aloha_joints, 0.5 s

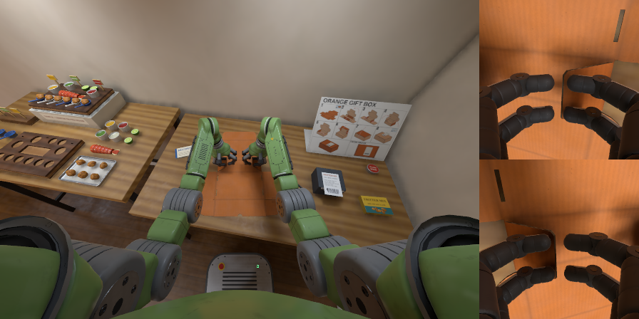R joints -8 14 40 50 149 128 56, 577 -62 909, -1 25 -97, -1 97 25, 11, tips 18 -15 129, 18 12 129, -18 13 128, -18 -12 128. L joints -8 12 46 45 151 125 59, 578 61 908, 0 -25 -97, -2 97 -25, 11, tips 18 14 129, 18 -13 128, -18 -12 128, -18 13 128. Torso joints 761. Base. Head 0 54. Camera 107 0 1597, 58 0 -82, 0 -100 0
[-0.147, 0.205, 0.796, 0.789, 2.635, 2.173, 1.022, 0.09, 0.018, 0.014, 0.129, 0.018, -0.013, 0.128, -0.018, -0.012, 0.128, -0.018, 0.013, 0.128, -0.144, 0.242, 0.699, 0.877, 2.608, 2.228, 0.970, 0.09, 0.018, -0.015, 0.129, 0.018, 0.012, 0.129, -0.018, 0.013, 0.128, -0.018, -0.012, 0.128, 0.761, 0.000, 0.000, 0.000, -0.001, 0.950]

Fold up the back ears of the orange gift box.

[-0.145, 0.224, 0.703, 0.786, 2.699, 2.057, 1.068, 0.17, 0.018, 0.019, 0.131, 0.018, -0.018, 0.130, -0.018, -0.018, 0.130, -0.018, 0.021, 0.131, -0.141, 0.256, 0.610, 0.875, 2.680, 2.102, 1.022, 0.17, 0.018, -0.019, 0.130, 0.018, 0.018, 0.130, -0.018, 0.018, 0.131, -0.018, -0.021, 0.132, 0.761, 0.000, 0.000, 0.000, -0.001, 0.950]
